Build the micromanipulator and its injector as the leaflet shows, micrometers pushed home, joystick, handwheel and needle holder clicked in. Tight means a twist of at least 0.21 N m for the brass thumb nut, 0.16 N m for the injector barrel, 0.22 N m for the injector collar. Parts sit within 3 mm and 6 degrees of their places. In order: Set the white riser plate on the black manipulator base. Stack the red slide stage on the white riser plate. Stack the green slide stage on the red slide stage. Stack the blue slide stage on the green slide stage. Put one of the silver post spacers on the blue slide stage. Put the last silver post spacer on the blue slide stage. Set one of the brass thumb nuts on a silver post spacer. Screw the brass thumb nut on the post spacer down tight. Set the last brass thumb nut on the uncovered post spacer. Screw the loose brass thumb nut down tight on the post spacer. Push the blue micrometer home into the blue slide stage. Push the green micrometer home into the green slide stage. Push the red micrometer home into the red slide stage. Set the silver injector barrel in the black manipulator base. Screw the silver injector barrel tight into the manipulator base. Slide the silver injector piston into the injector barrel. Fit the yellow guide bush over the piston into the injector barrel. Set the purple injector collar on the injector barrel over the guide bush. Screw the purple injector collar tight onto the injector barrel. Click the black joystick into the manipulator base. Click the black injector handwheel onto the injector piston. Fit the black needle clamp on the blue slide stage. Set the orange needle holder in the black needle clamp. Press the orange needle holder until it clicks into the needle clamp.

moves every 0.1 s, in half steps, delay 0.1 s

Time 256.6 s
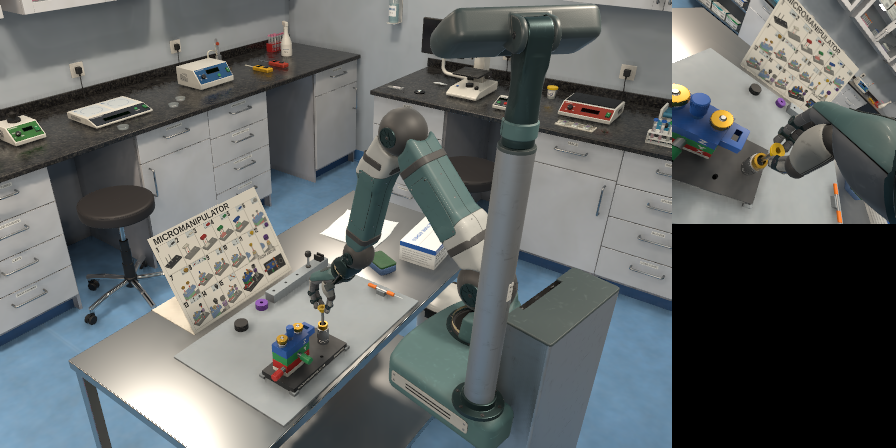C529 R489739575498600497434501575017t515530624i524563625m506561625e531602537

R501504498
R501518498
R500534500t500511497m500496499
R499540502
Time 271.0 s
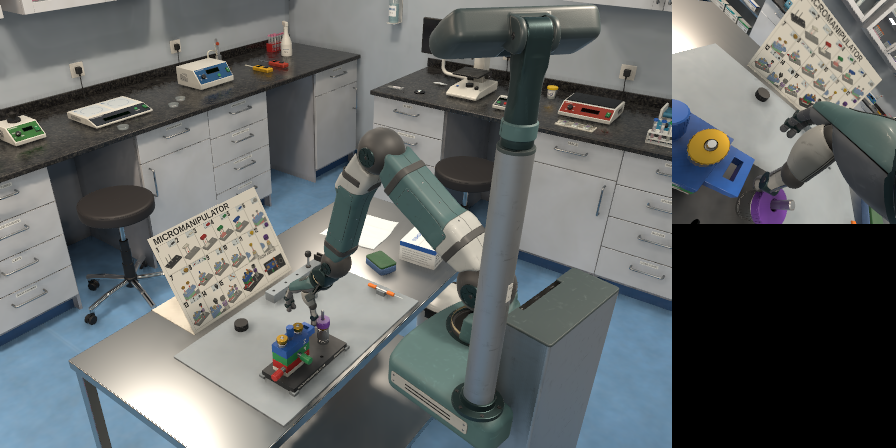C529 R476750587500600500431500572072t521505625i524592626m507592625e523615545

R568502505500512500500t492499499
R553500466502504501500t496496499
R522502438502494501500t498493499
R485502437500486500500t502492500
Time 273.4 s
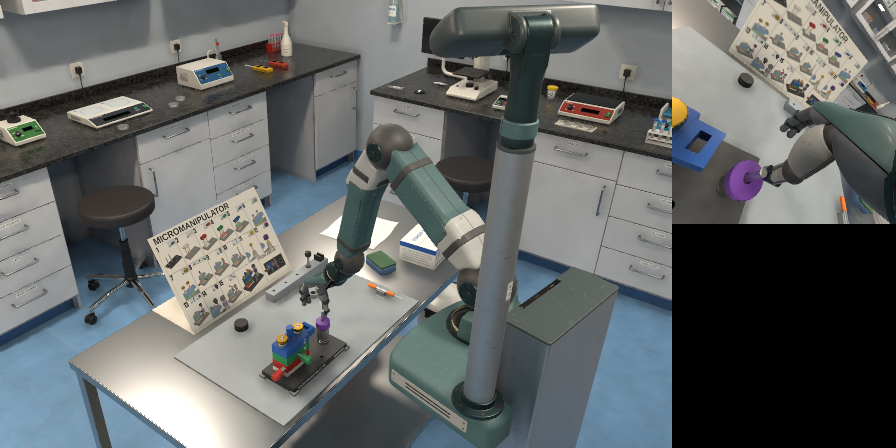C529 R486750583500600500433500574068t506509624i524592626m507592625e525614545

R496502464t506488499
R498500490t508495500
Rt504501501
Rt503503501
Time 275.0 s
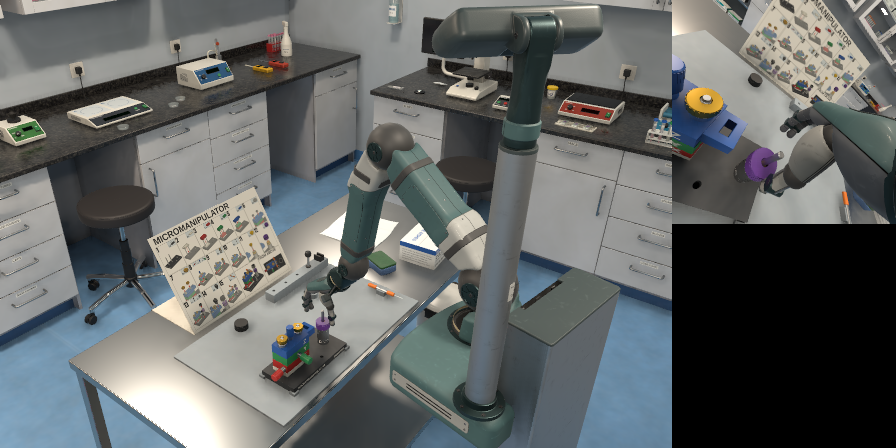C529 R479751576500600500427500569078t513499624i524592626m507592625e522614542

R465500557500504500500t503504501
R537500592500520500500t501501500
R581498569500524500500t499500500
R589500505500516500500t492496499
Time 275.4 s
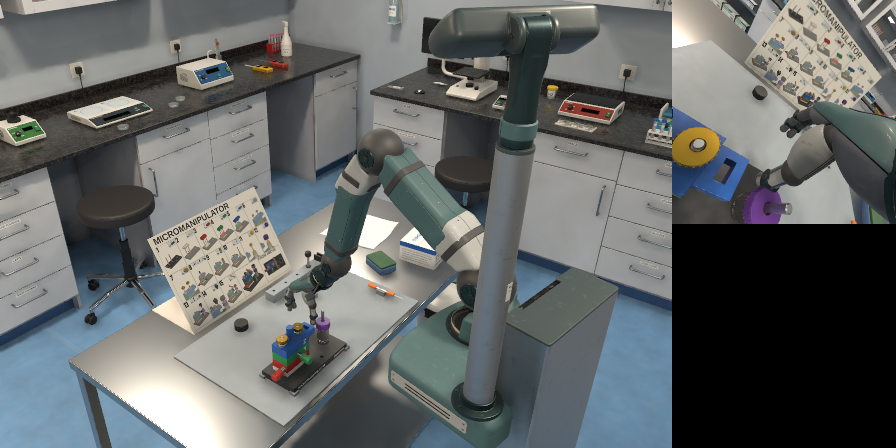C529 R479751589500600500433500574071t520506625i524592626m507592625e525616547

R539500443500498500500t496495499
R462500406500478500500t499498500
R417502430501474498500t501500500
R414500494
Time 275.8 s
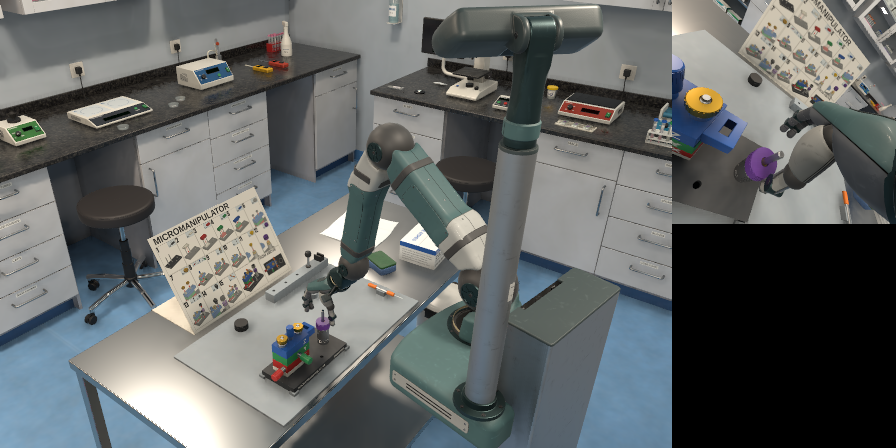C529 R482751577500600500429500570079t512498624i524592626m507592625e522614542

R463500556500504500500
R539500593499520502500
R583498570499524502500
R590500508500514500500t487498500
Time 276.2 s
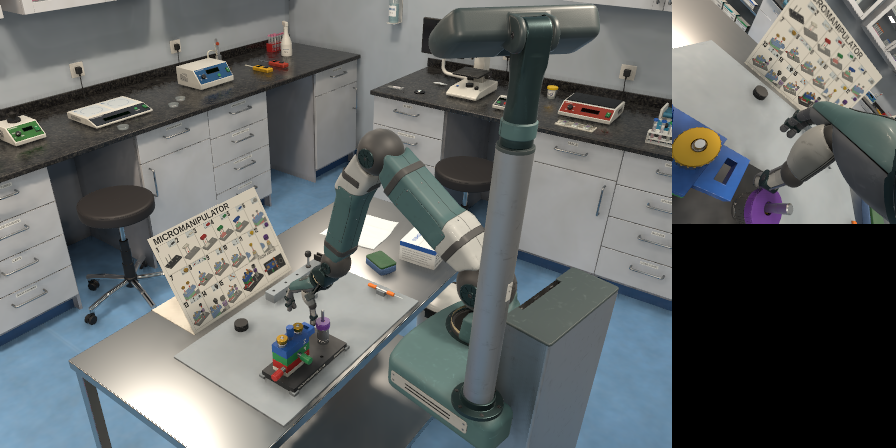C529 R482751590500600500434500576070t521507625i524592626m507592625e525616547

R540502441500496500500t491494499
R460500405502478501500t497498500
R416502427501474498500t499500500
R414500494t505503501
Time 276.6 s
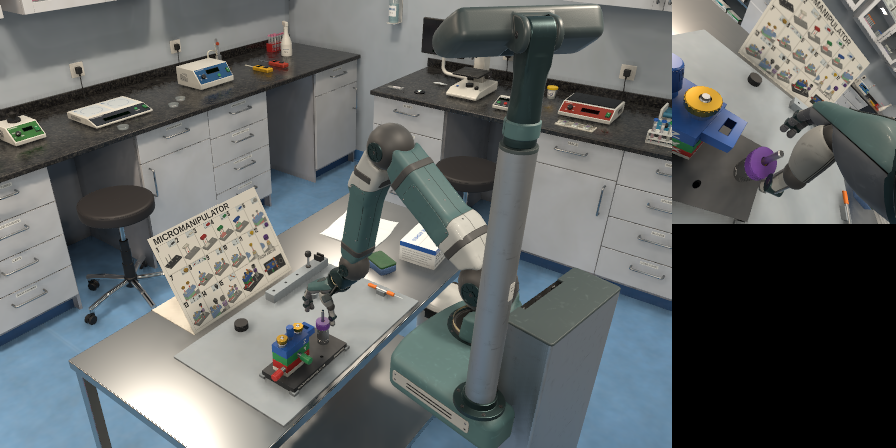C529 R479751576500600501427500569078t513499624i524592626m507592625e522614542

R463500556500504500500t503504501
R537500592499520502500t501501500
R581498569499524502500
R588500507500514500500
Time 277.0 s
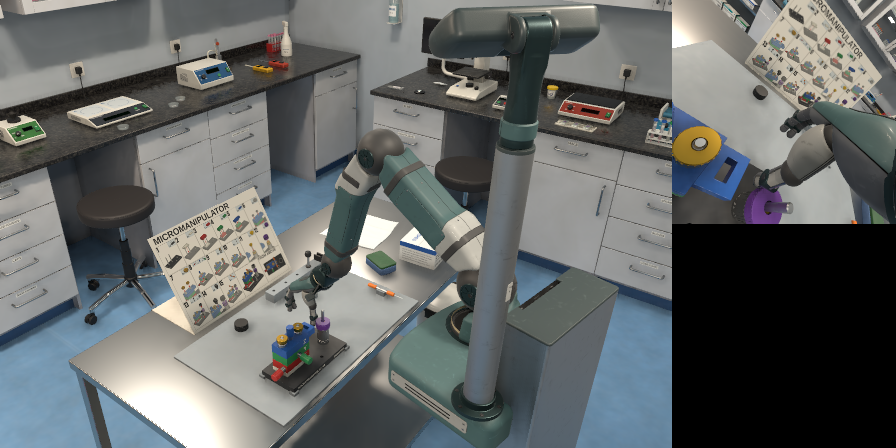C529 R482751590500600500434500575070t520507625i524592626m507592625e525616547

R551500450500500500500t492494499
R493500425502486501500t498498500
R466502438501484498500t500499500
R476502468
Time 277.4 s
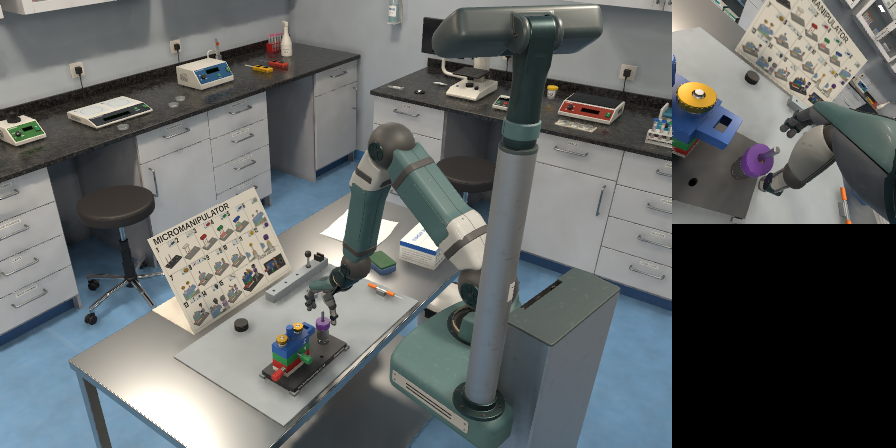C529 R485751578500600500430500572076t513501624i524592626m507592625e524613543

R492500492500498500500t502501500
hold
R498500499500500500500
hold
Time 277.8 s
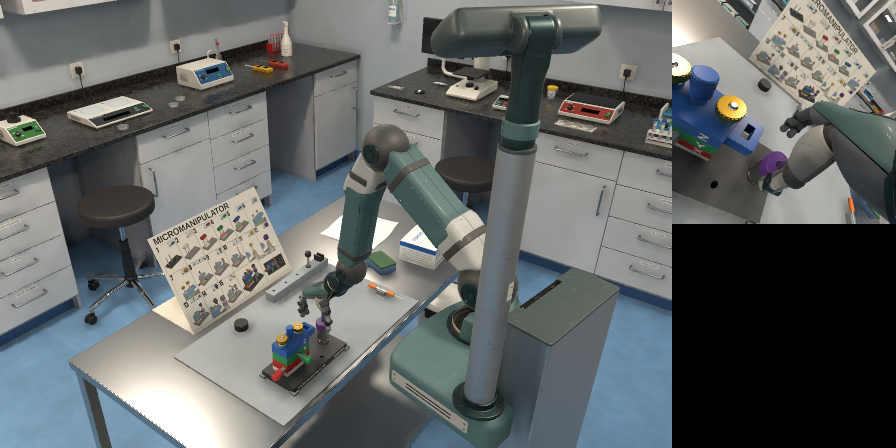C529 R484751577500600500430500571075t515501624i524592626m507592625e523613543

R501500498501498498500t500507500i500495500m500494500
R509500493509484493500t500512500i500489500m500489500
R516500487518470488500t500502500i500501500m499500500
R520502484522464483500t500503501i500503500m500502500
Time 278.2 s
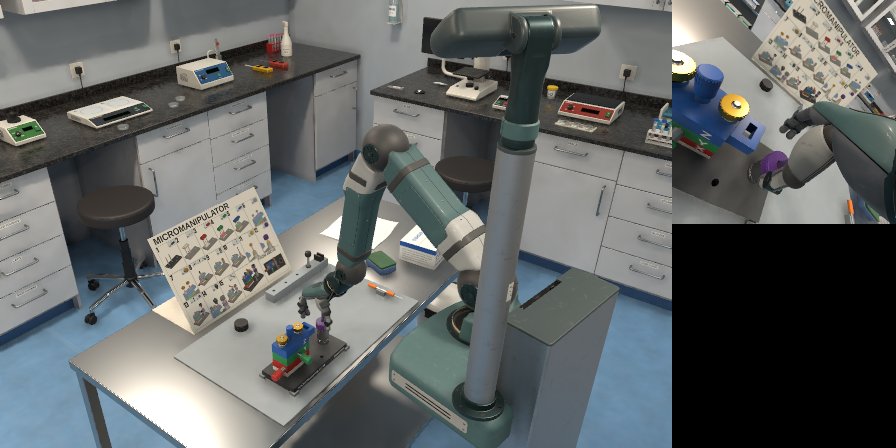C529 R485751576503600505424499566062t516507624i524585626m507584625e523613542

R520504484522464483500t500511500i500496500m500496500
R515504489514478488500t500514499m500492499
R506500496504492495500t500501500i500498500m500496500
Rt500498500i500501500m500499500
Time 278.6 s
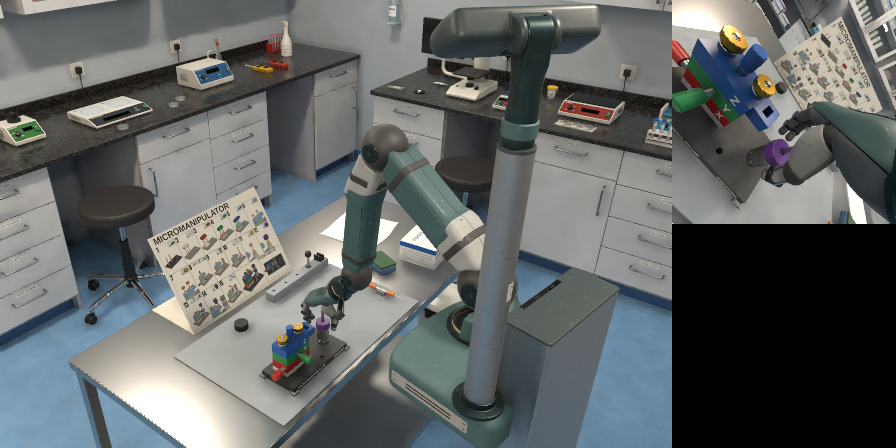C529 R489751574510598518413500549050t516517624i524583626m506581625e523613542

R500500500500500500500t500496500i500498499m500499500
Ri500496500
Rm500499500
Rt500505500i500495500m500495500
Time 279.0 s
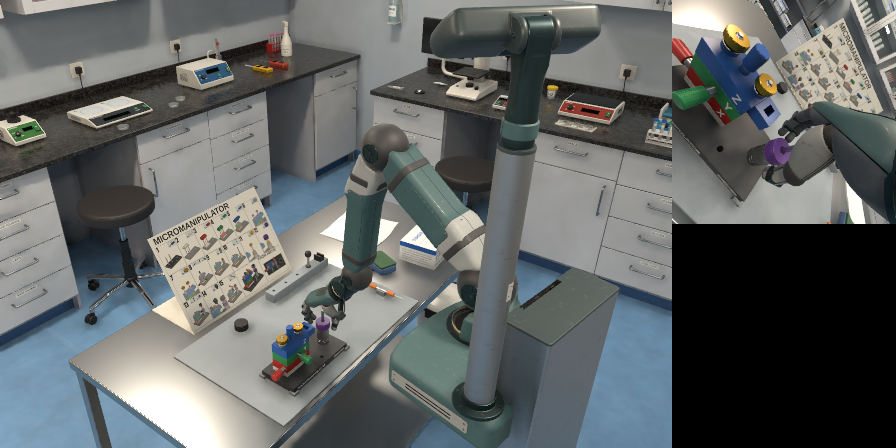C529 R489751574510598518413500549052t516513624i524581626m506581625e523613542

Ri500495500
Ri500495500m500495500
Rt499504500i500495500m500495500
Ri500495500m500496500
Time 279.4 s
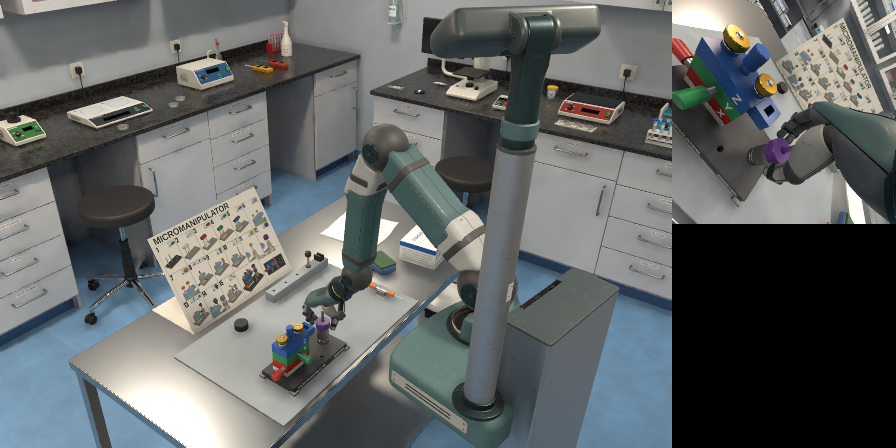C529 R489751574510598518413500549041t515519624i524574626m506574625e523613542

Rt500504500i500495500m500495500
Rt500504500i500495500m500496500
Rt500504500i500499500m500496500
Rt500499500i500499500m501500500
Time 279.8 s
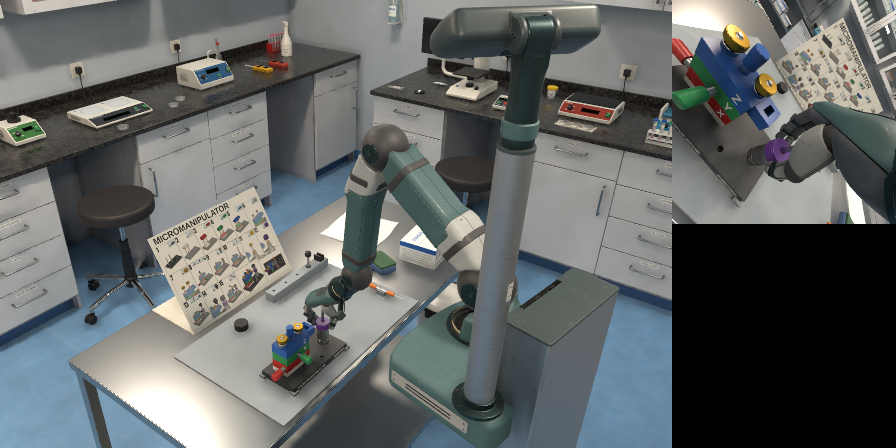C529 R489751574510598518413500549034t515522624i524571626m507571625e523613542

Rt501511497i499493498m500495498
Rt502523493i499487496m499489496
Rt502523494i499487497
R500500500499502502500i499487497m500489496
R500498500494510504500i498487497
R501498503489518506500t503523493m500489496
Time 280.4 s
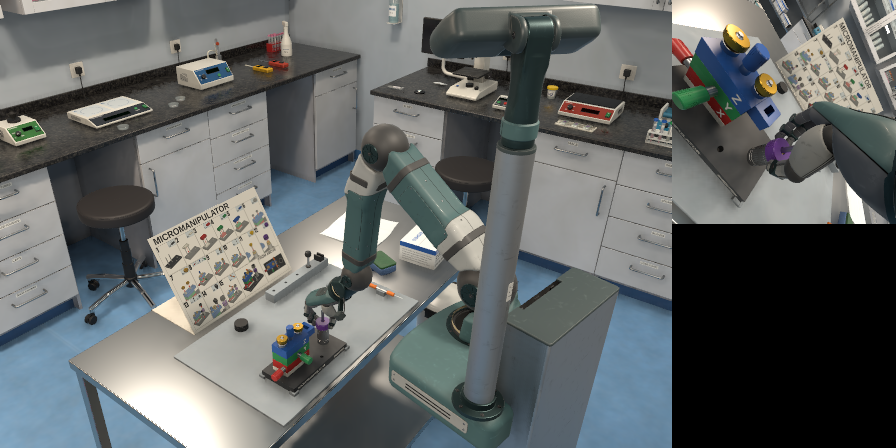C529 R489751574509598516414499551030t514524624i524569625m506569625e523613542

R501498503485522509500t504525492i498486496m499488496
R503498503487524510500t505528491i498485496m499486495
R503498503487524510500t507531489i497484495m499485494
R503498503486526512500t508532488i497484495
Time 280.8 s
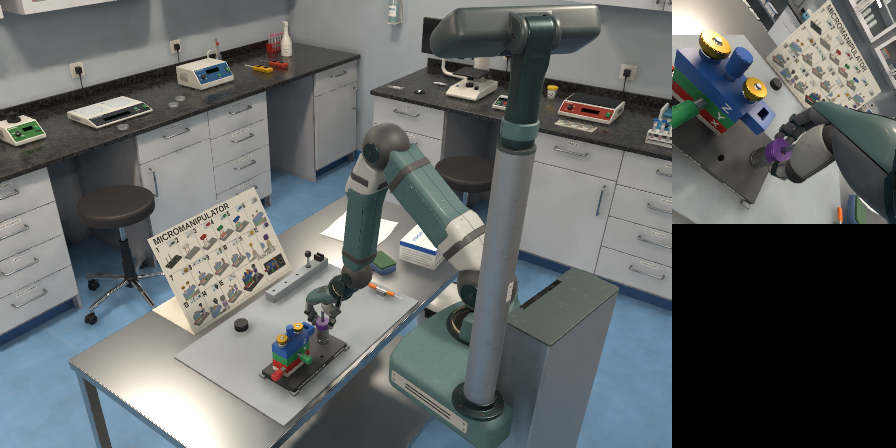C529 R489751574505600507422500563029t511524624i525568625m506569625e524613542

R505498504486526512500t510532488
R505498504488526512500m500484494
R507500505488526512500
R507500505490526513500t513532489
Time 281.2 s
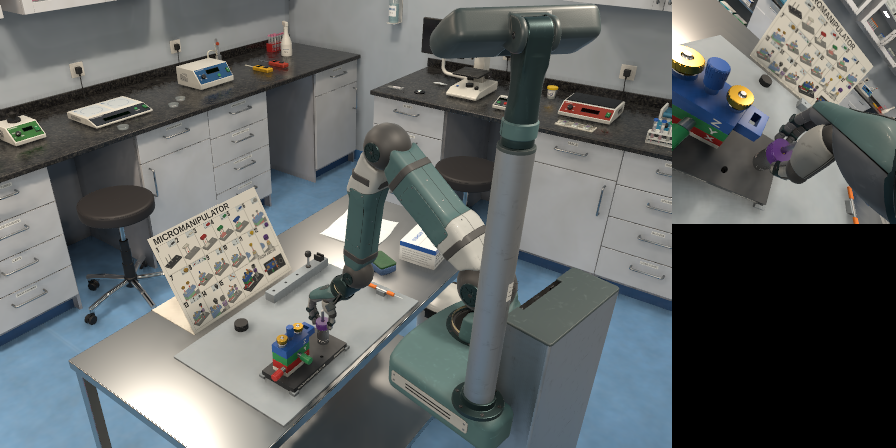C529 R488751574496600497436500577029t511525624i524567625m507570624e524613543

R507500505490524513500
R507500505490524513500
hold
R507500503497508503500
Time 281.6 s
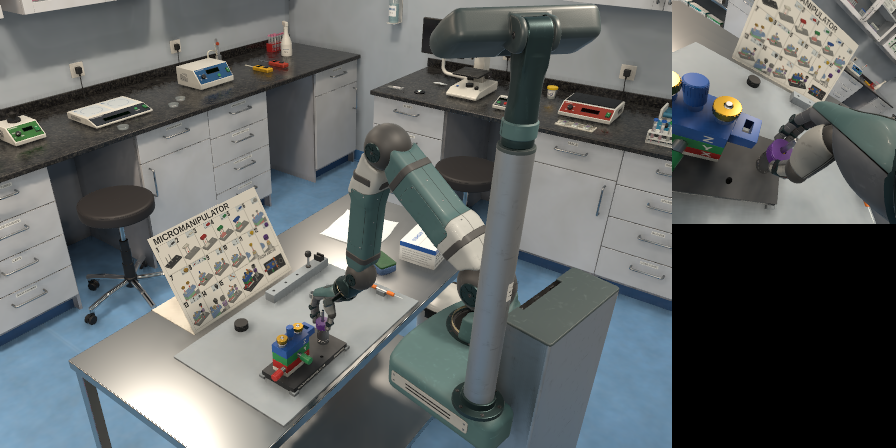C529 R488751574487599492448500585028t512525624i524566625m508570624e525613544

Rt512531488m498482494
hold
Rt510524493i498489497m498486496
Rt503508499i499496499m499495499
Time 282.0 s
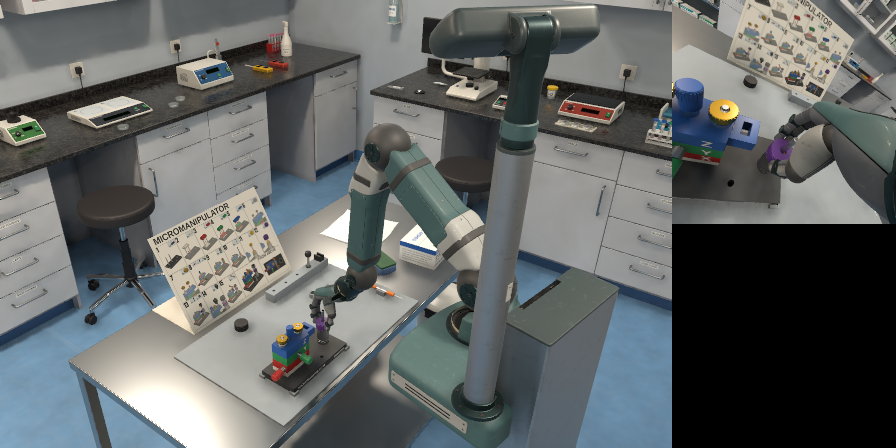C529 R488751574486599492448500586029t512525624i524567625m507571625e525613544

Rt499499500i500501500m500501500
Rt499497500i500503500m501503500
Rt500495500i500505500m501504500
Rt501492500i499508500m500507500
Rt502494500i499508499m499505500
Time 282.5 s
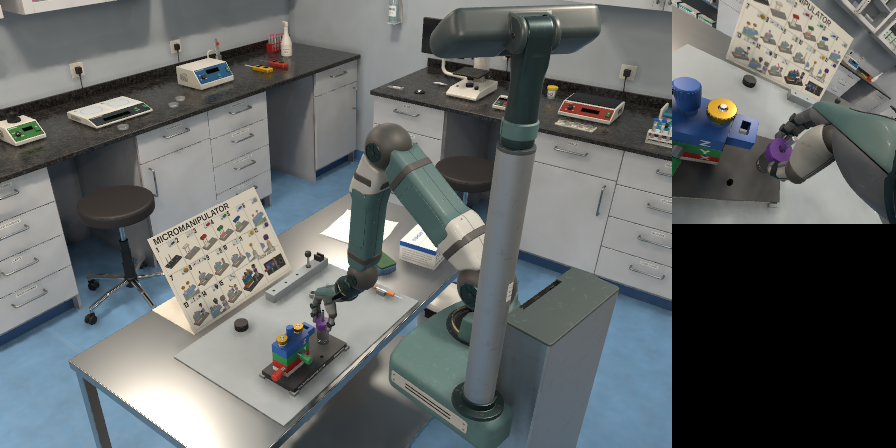C529 R489751574486599492449500586038t512521624i525572625m508575625e525613544

Rt503497500i499504500m499500500
R499500502503496499500t502500500m499498500
R498500499510482491500i500499500
R495500496518466484500
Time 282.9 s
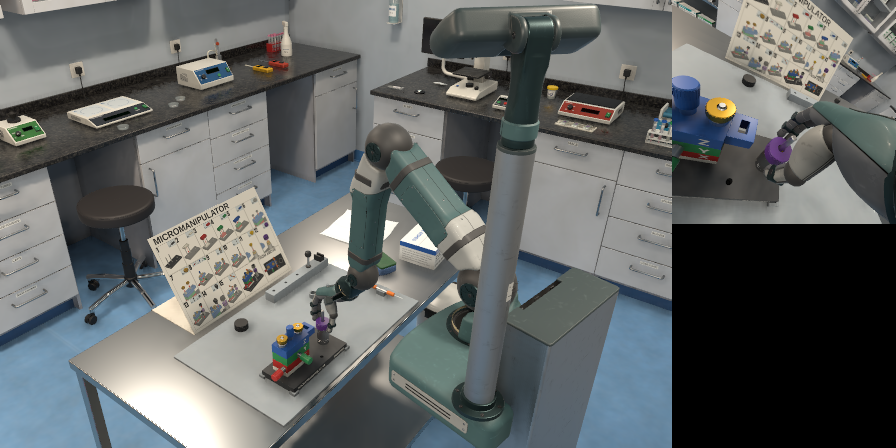C529 R489752575489599494445499583045t515517624i524577625m507577625e525613544

R495498496523454477500i500499500
R495498496526448474500
R496500494526450474500
R496502494522456479500
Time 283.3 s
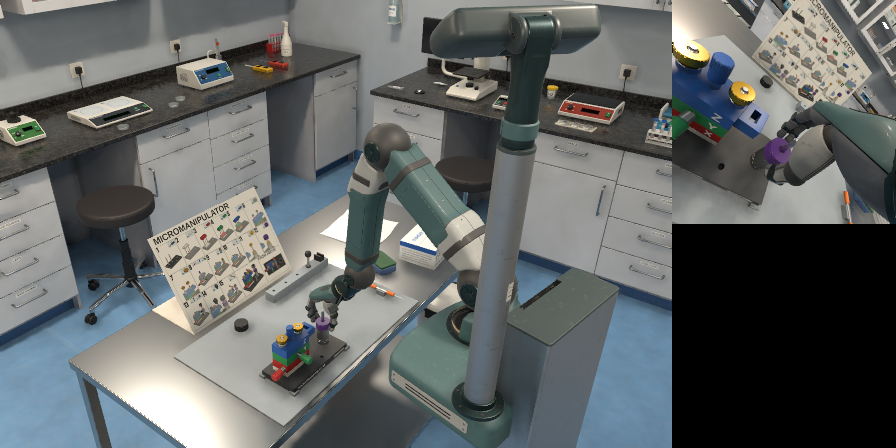C529 R489751574504600509422498562045t515517624i524576625m507577625e524613542

R497502497514474488500
R499500497506490496500
hold
hold
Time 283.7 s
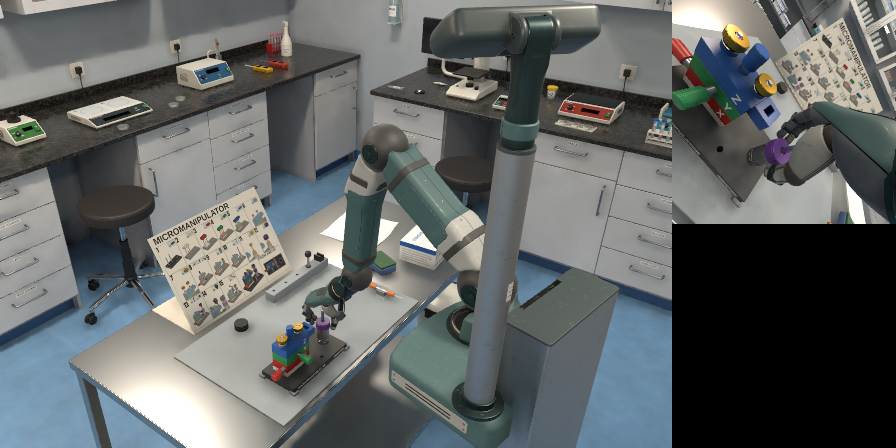C529 R489751574510598518413500549045t515517624i524576625m507577625e523613542

Rt500504500i500495500m500495500
hold
Rt500504500i500495500m500495500
Rt500503500i500495500m500495500
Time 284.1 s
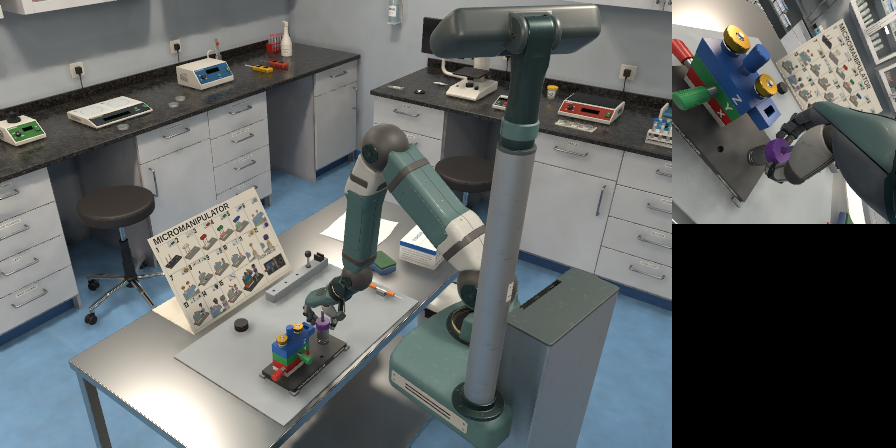C529 R489751574510598518413499549037t515520624i524572625m507572625e523613542

Rt500503500i500495500m500498500
Rt500503500i501500500m500501500
Rt500499500i500499500m500499500
Rt501511498i499493498m499493498
Rt502523494i498486497m499487496
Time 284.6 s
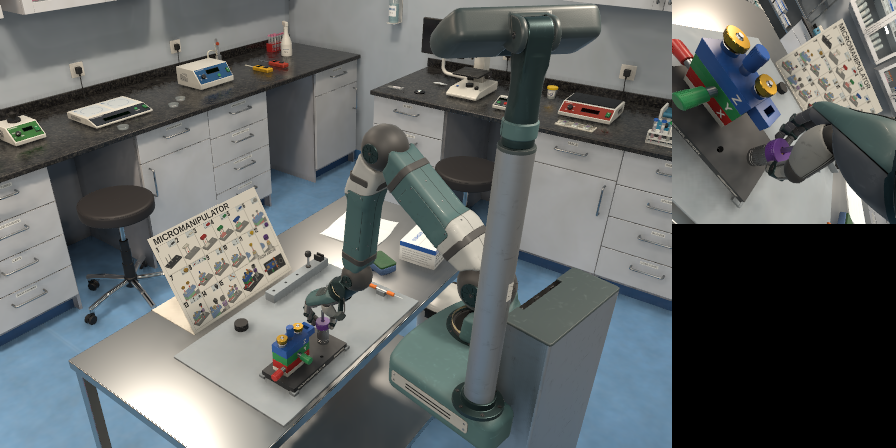C529 R489751574510598518413499549031t515523624i524569625m506570625e523613542

Rt503532489i498482495m499483494
R502500501498502499500
R501500503494510504500t504532489i497482495m500483494
R501500503489518506500
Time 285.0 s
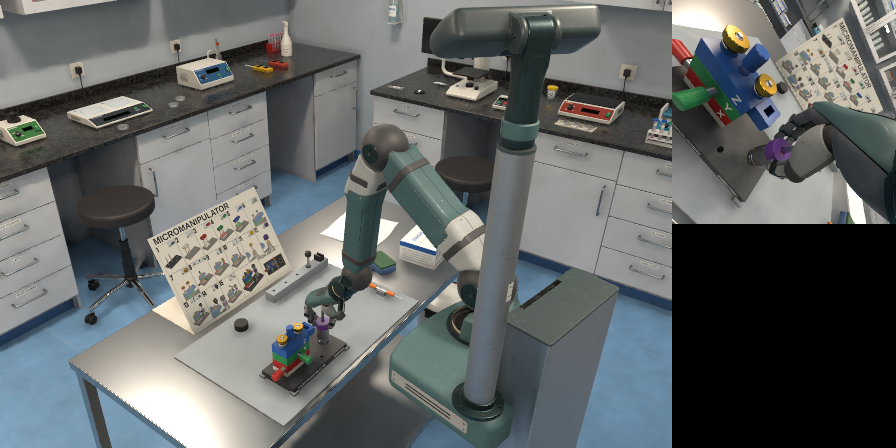C529 R489751574509598515415499553029t514524624i524567625m506569625e523613542

R503500503485522509500
R503500503485524509500
R505500504486526512500
R505500504486526512500
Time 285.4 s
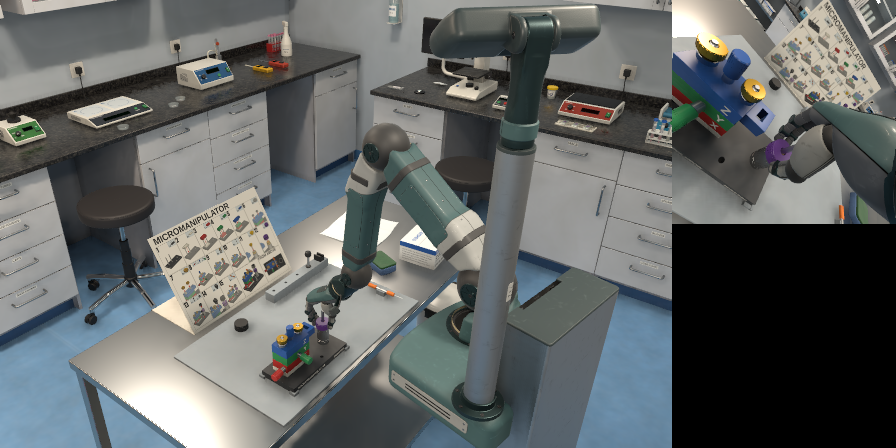C529 R488751574504600505424499565029t510524624i524566626m507569625e524612542

R507500505486526512500t510533488i497485494
R507500505488526512500
R508500506488526512500t514532488
R508500506488526512500
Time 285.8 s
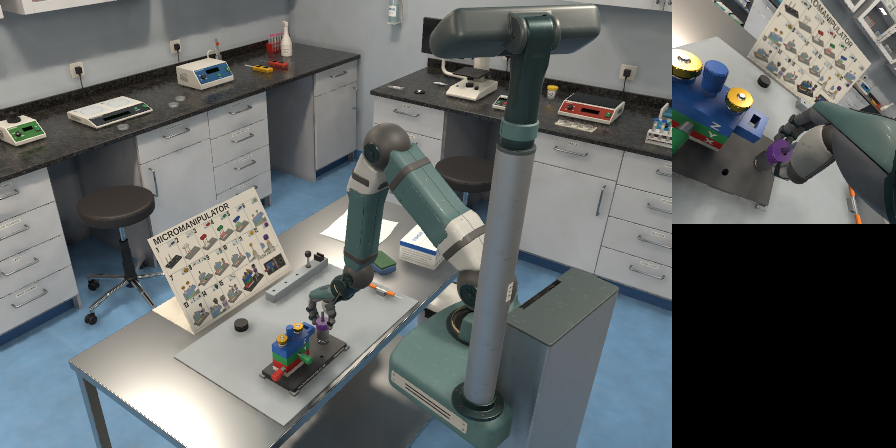C529 R488751574495600497436499577028t506525623i524566625m507570625e524613543

R508500506490526513500t517532488i497485495m498482493
R508500506490524513500
R507500505494516508500
R506500502497508503500t519532488i497483494m499481493
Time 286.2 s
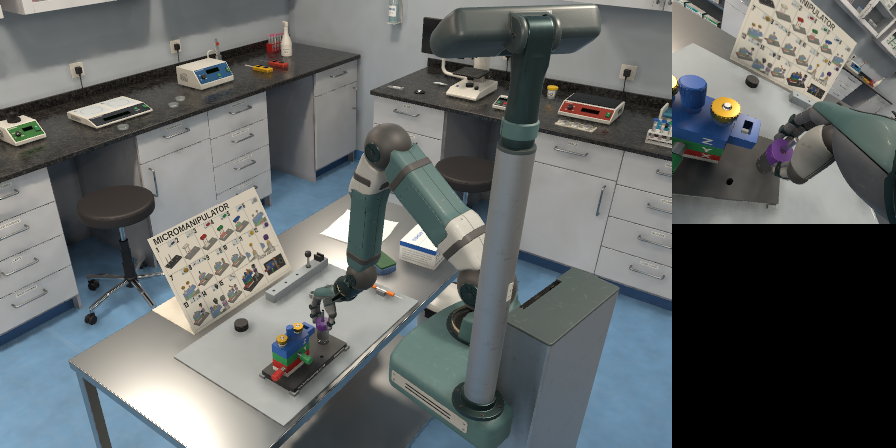C529 R488751574486599492448500585028t506526623i525567625m506570625e525613544

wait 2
Rt514525493i497487496m499485495
Rt506508499i499496499m499495499
Rt500499500i500501500m500501500
Rt500497500i500503500m500503500
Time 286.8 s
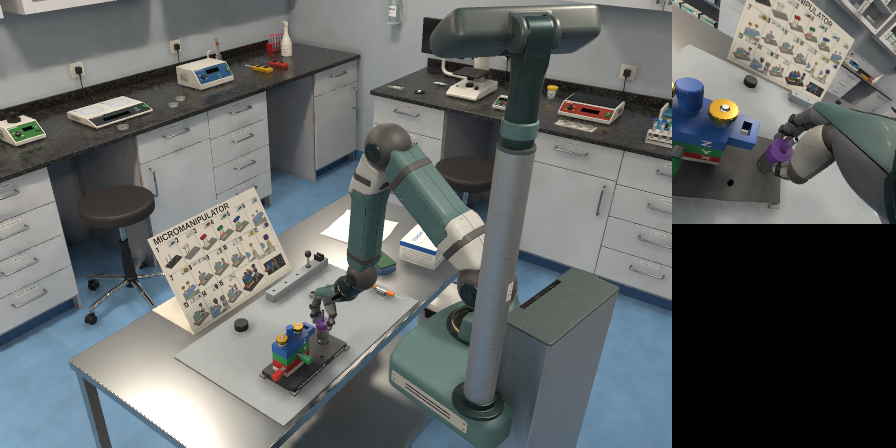C529 R488751574486599492448500585029t506525623i525567625m507571626e525613544

R505500504t501495500i500505500m500504500
Rt505486500i500513499m499512499
Rt507489501i498512499m499510499
Rt507494501i498507500m500504500
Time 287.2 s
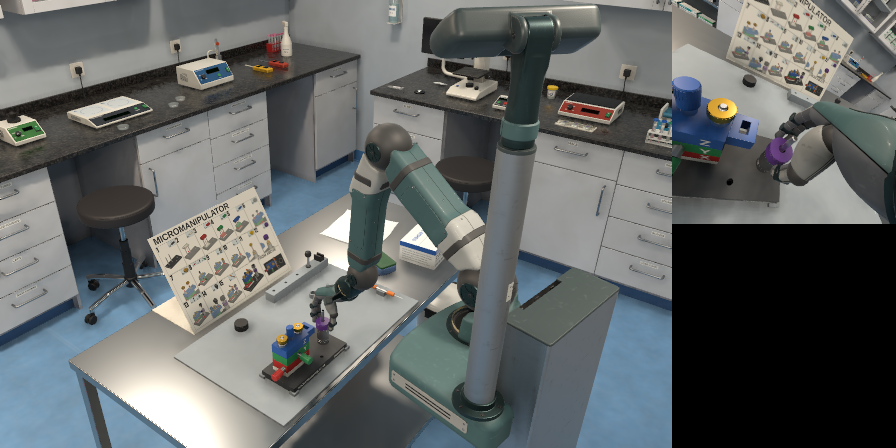C529 R489751574486599492449500586048t508516623i526577625m507580625e525613544

Rm500498500
Ri500499500
R500494500t502501500i500499500
R500466500
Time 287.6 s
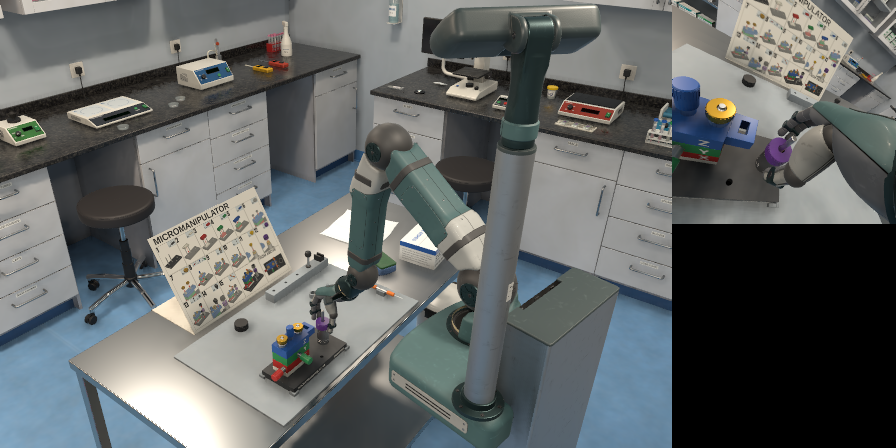C529 R489751575486599492449500586053t514513624i524581625m507581625e525613544

R501434503501502503500
R502422520501512509500
R504432547499526517500
R502464588497540527500
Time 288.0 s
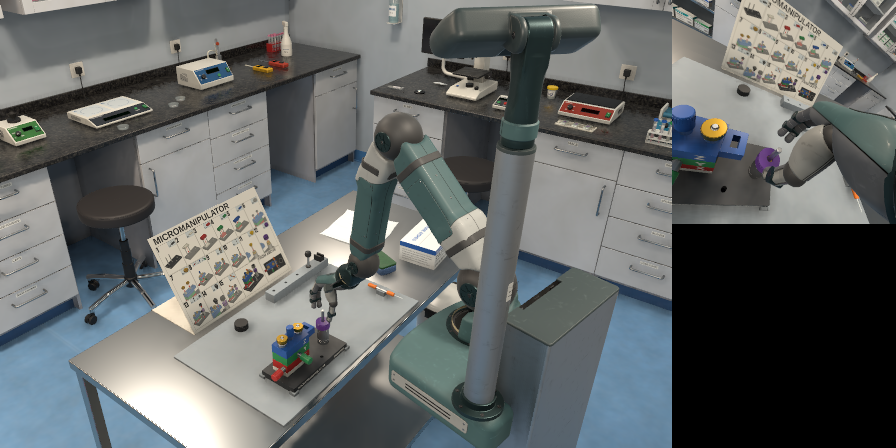C529 R489737579479598493457497590052t515513624i524580625m507580625e533603539

R501494620498550536500
R504516634501550539500
R505526637501548539500
R505532637503544540500
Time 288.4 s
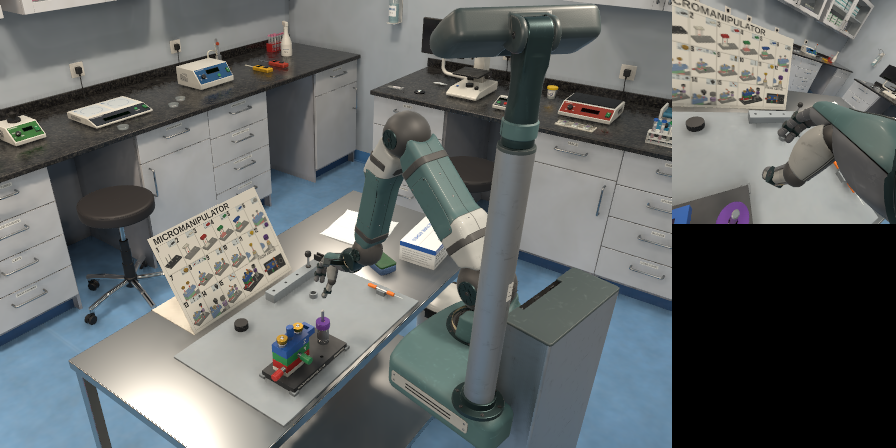C529 R488738605454589504492491599052t515513624i524580625m507580625e534612551

R503536636503540540500
R502540633503538540500
R502544633504536543500
R500546633505532544500
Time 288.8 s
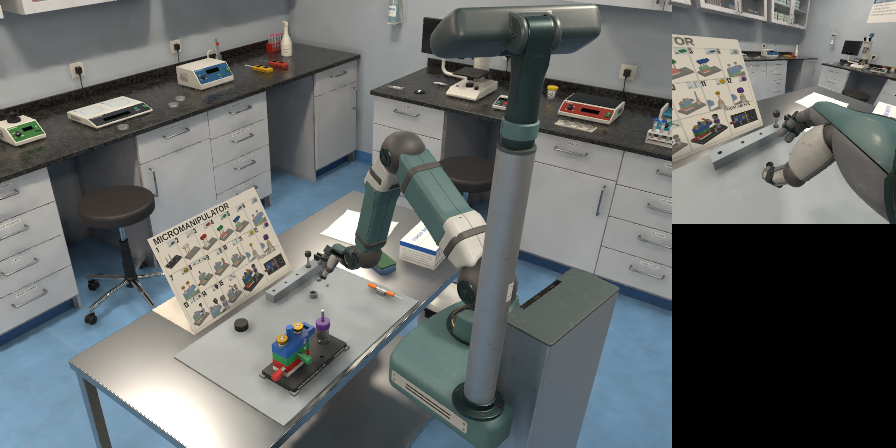C529 R487744630436574518519492598052t515513624i524580625m507580625e534631564

R497548629505530544500
R491546613504524541500
R490542591502518536500
R487530555502510520500
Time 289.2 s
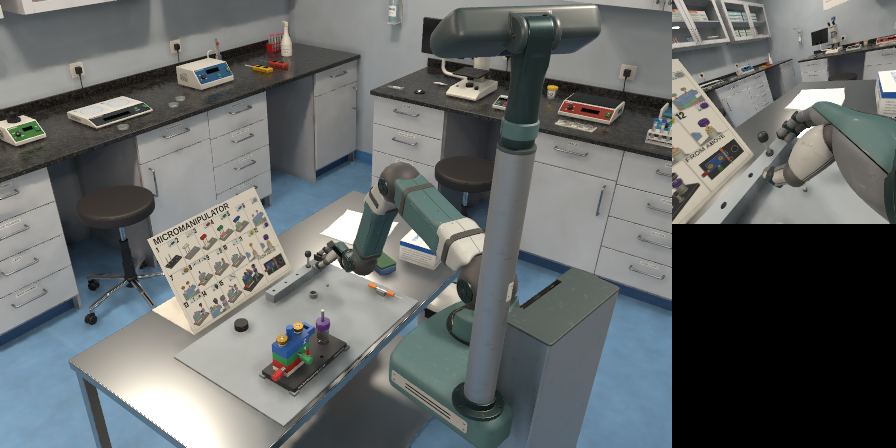C529 R484752655422552534538498592052t515513624i524580625m507580625e535654571

R489518526
R492510509502500501500
R496506505502500501500
hold
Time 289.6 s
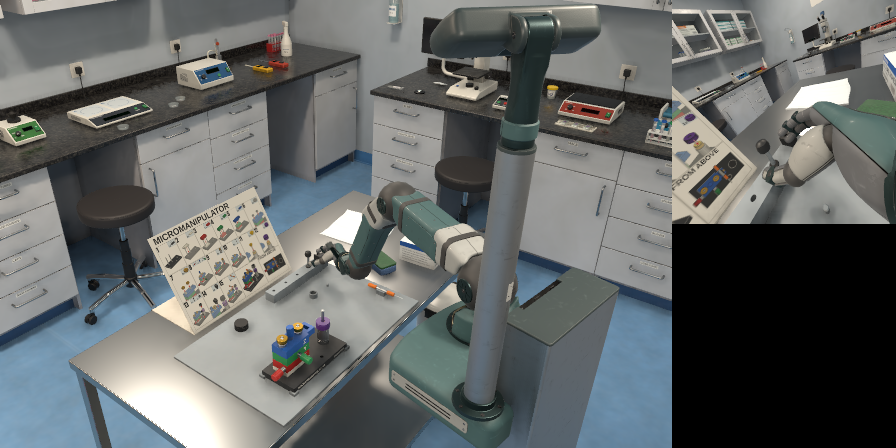C529 R482756661419547536541500591052t515513624i524580625m507580625e534660571

hold
hold
Rt500506500i500494500m500494500
Rt500512500i500488500m500488500
Ri500488500m500488500
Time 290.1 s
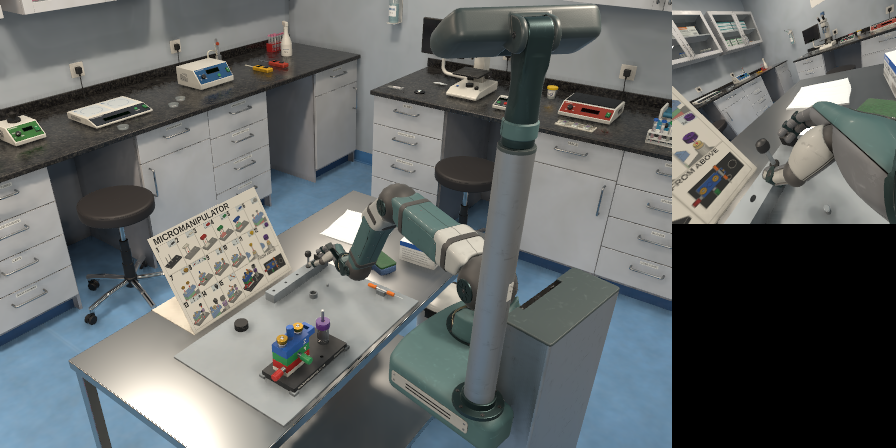C529 R482756661419547536541500591041t515519624i524575625m506575625e535661571

Rt500510500i500488500m500488500
Rt500508500i500495500m500495500
Rt500502500i500496500m500496500
Rt500502500i500498500
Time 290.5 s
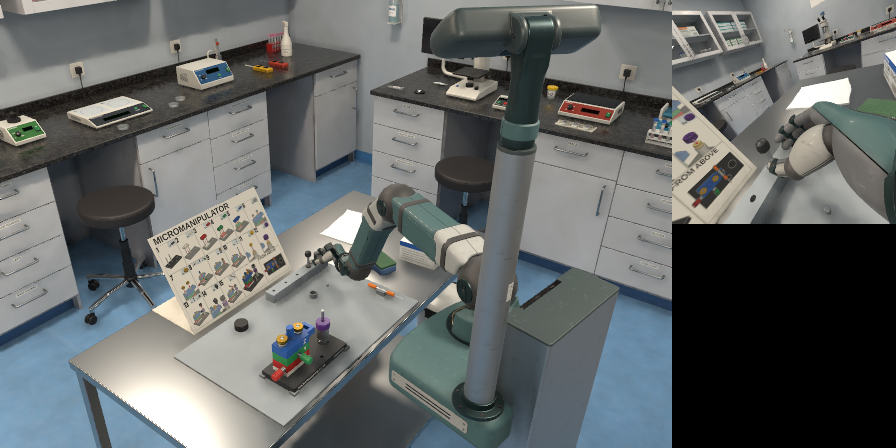C529 R482756661419547536541500591021t515528624i524564625m506564625e535661571

hold
Rt501509498i499495499m500495498
Rt500502500i500498500m500499500
R497502501t500508498i499496499m500496499
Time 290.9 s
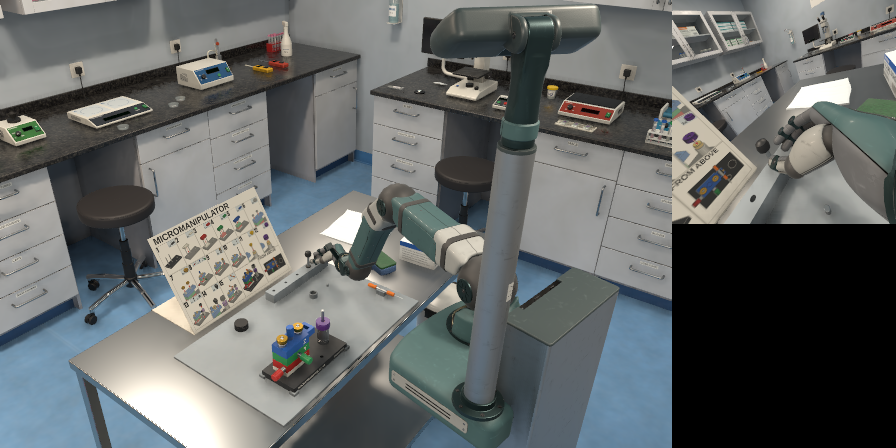C529 R482756661419547536541500591013t516533623i523561625m506561625e535661571

R488508503500498500500t499497501i500502500m500502501
R477514508498498499500
R475516509498498499500i501503501
R479512509500498500500
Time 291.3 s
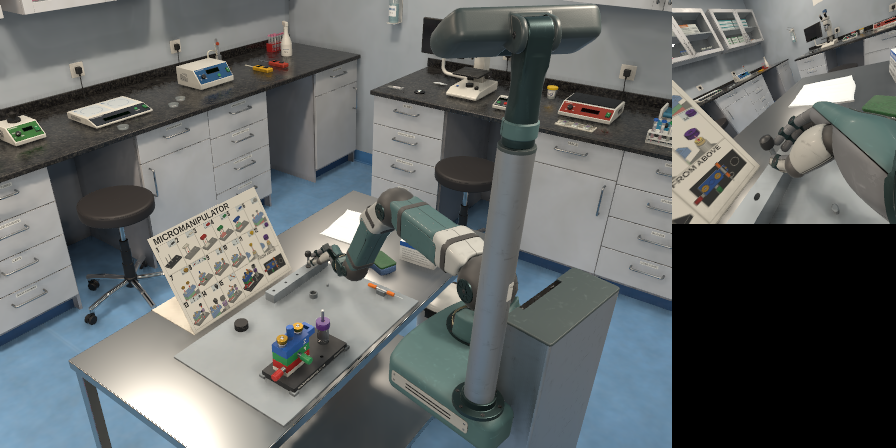C529 R478758662419547534539501592016t515531624i523562625m507562625e533665571

R491508505
hold
hold
hold
Rt500505500i500494500m500495500
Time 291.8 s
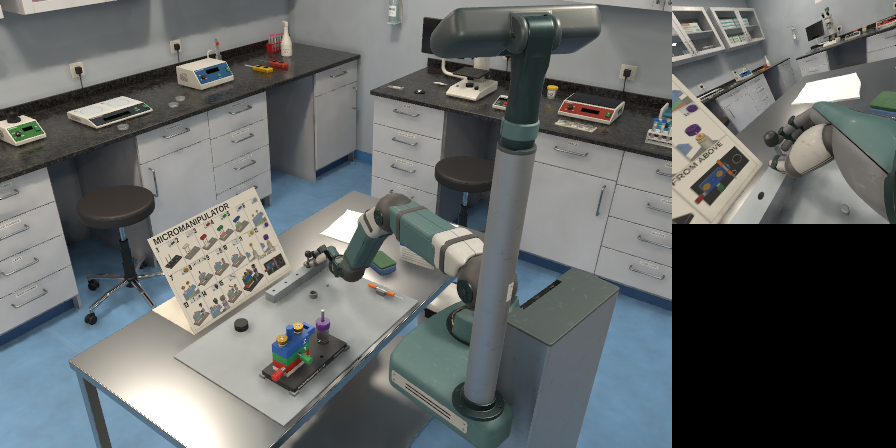C529 R477759663419547534539500592017t515531624i524563626m507562625e533667571

hold
Rt500505500i500494500m500495500
Rt500504500i500494500m500495500
Rt500504500i500494500m500495500
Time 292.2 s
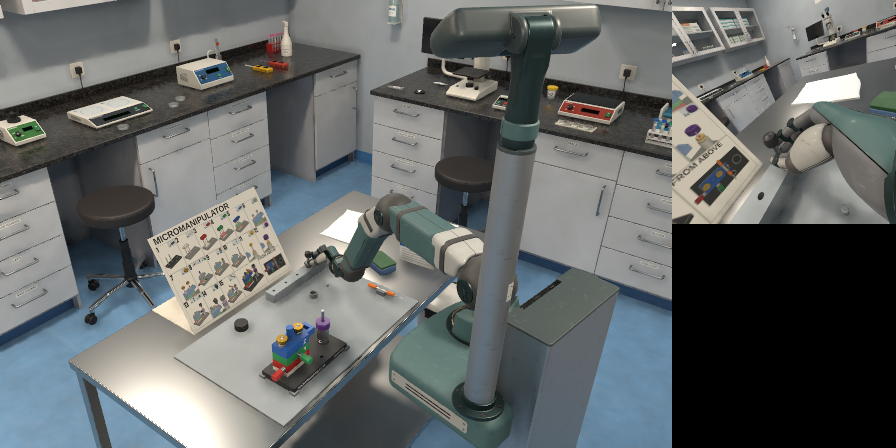C529 R477759663419547534539500592006t515536624i524556626m507557625e533667571

Rt500501500i499494499m500495500
R498500499t501503499i499497499m500499499
Rt501508497i499497498m499498498
Rt502513496i499496498m499497497
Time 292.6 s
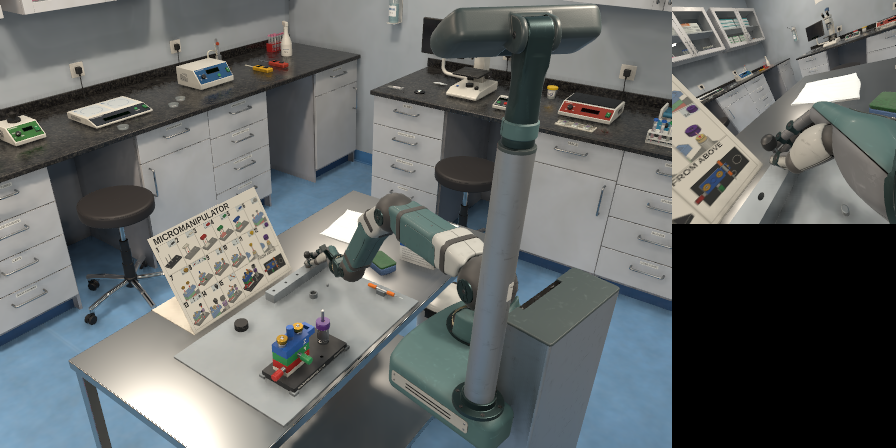C529 R476759663419547534539500592003t515536624i524554626m507555625e533667571

Rm499496498
R500496500t501510497i498494498m500495498
R501478498
R503454488
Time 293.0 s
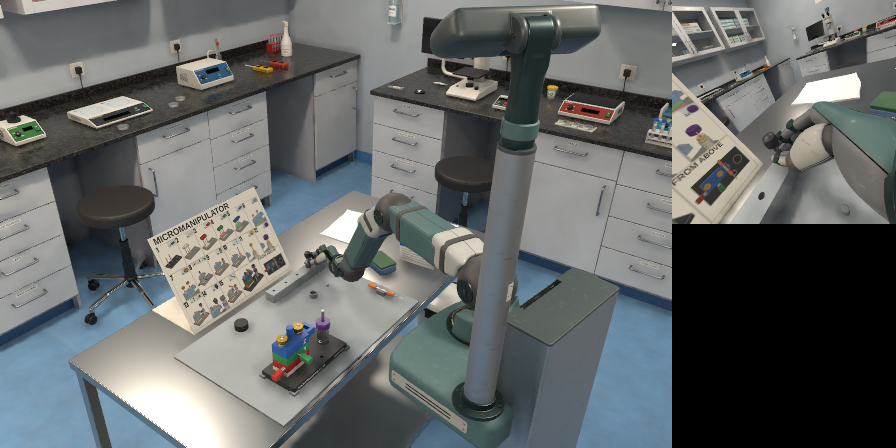C529 R477756663419547534539500592002t515538624i524554626m506555625e533665571

R505438457498498499500
R509432421499494497500
R512430394499492497500
R511432381499492497500
